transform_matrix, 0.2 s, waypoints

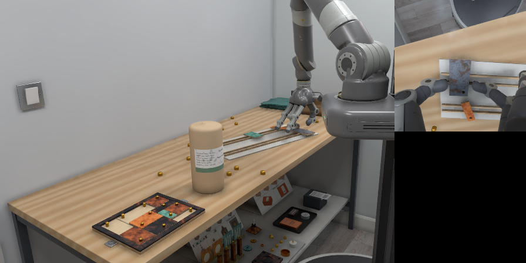R 209 -453 42, 0 0 -100, 69 73 0, 48, tips 0 -37 158, 30 124 157, 0 34 160, -30 125 157. Base. Camera 268 1203 510, 24 -93 -28, -97 -23 -5
matrix: -0.728 0.686 -0.002 0.209 0.686 0.728 0.001 -0.453 0.002 0.000 -1.000 0.042; gripper: 0.048; thumb: 0.000 -0.037 0.158; index: 0.030 0.124 0.157; middle: 0.000 0.034 0.160; ring: -0.030 0.125 0.157
base: 0.000 0.000 0.000

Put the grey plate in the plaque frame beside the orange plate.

matrix: -0.728 0.686 -0.002 0.209 0.686 0.728 0.001 -0.453 0.002 0.000 -1.000 0.033; gripper: 0.049; thumb: 0.000 -0.038 0.158; middle: 0.000 0.035 0.161
